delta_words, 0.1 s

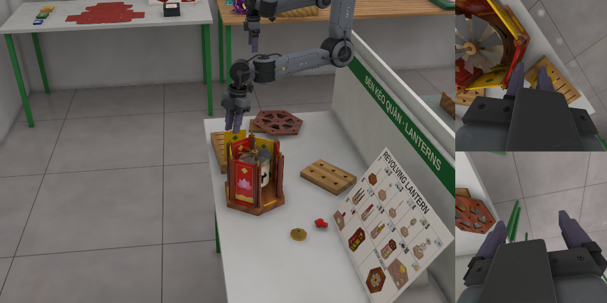R 107 812 2203, 0 100 0, -10 0 99, 94. L 3 852 1493, -14 98 -15, -73 0 69, 25. Base. Camera 1080, -1 54 84, 100 2 0

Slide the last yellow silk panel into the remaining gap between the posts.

R right 0 L down 7 away 21 cw 10 tipleft 1 B500500500
